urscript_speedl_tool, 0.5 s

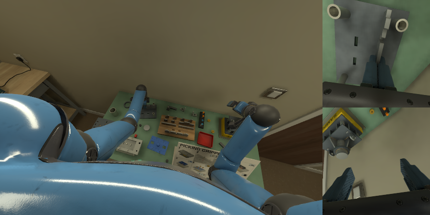R 405 518 307, 26 79 56, -77 -18 61, 94. L -142 850 541, 0 100 0, -2 0 100, 6. Base. Camera 902, 0 85 53, 100 0 0

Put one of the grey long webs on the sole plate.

speedl(in_tool([0.000, 0.000, 0.000, 0.00, 0.00, 0.00]), a=5) # right
rq_move(0) # right
speedl(in_tool([0.000, 0.005, 0.005, 0.00, 0.00, 0.00]), a=5) # left
rq_move(255) # left
set_base([0.000, 0.000, 0.000])
